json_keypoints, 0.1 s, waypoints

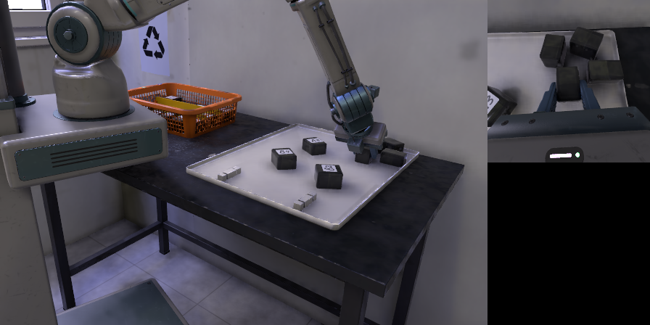R 643 -274 32, 66 25 -71, 36 -93 1, 37. Base. Camera -158 -853 379, 54 75 -38, 82 -58 3
{"arm": {"points": [563.8, -304.1, 116.6, 633.0, -247.5, 31.8, 653.5, -300.2, 32.2]}, "base": [0.0, 0.0, 0.000]}

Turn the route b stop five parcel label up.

{"arm": {"points": [578.4, -302.9, 162.9, 632.7, -246.7, 68.2, 656.7, -293.5, 68.7]}, "base": [-0.1, 0.0, 0.000]}
